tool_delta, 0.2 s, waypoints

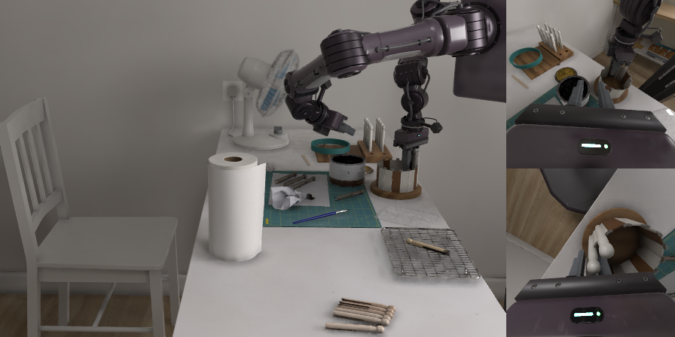R 468 626 1961, -1 100 0, -74 -1 -67, 21. L 272 499 1927, 69 48 54, 62 1 -79, 26. Base. Camera 687, 0 31 95, 100 0 0

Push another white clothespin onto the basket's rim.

R499500469500500500500 L500500500 B500500500
